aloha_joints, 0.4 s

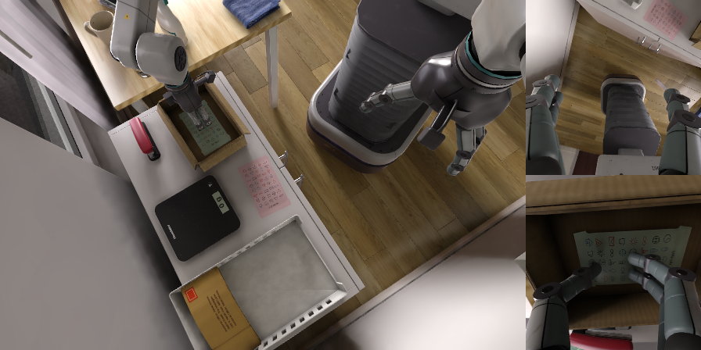R joints 122 51 -125 82 -76 67 134, 648 -321 32, 1 2 -100, 32 95 2, 33, tips 0 -24 144, 12 26 146, -12 26 146. L joints 140 38 -102 92 -64 98 -37, 551 125 337, 0 0 -100, 0 -100 0, 126, tips 0 75 145, 12 -74 147, -12 -74 147. Torso joints 123. Camera 808 78 731, -19 -21 -96, -62 79 -5
[2.447, 0.655, -1.779, 1.598, -1.119, 1.709, -0.644, 1.00, 0.000, 0.075, 0.145, 0.012, -0.074, 0.147, -0.012, -0.074, 0.147, 2.125, 0.888, -2.179, 1.423, -1.328, 1.176, 2.332, 0.26, 0.000, -0.024, 0.144, 0.012, 0.026, 0.146, -0.012, 0.026, 0.146, 0.123]

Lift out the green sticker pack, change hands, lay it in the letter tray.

[2.446, 0.654, -1.779, 1.597, -1.120, 1.709, -0.644, 1.00, 0.000, 0.075, 0.145, 0.012, -0.074, 0.147, -0.012, -0.074, 0.147, 2.120, 0.887, -2.179, 1.420, -1.329, 1.171, 2.331, 0.36, 0.000, -0.032, 0.146, 0.012, 0.030, 0.147, -0.012, 0.030, 0.147, 0.123]
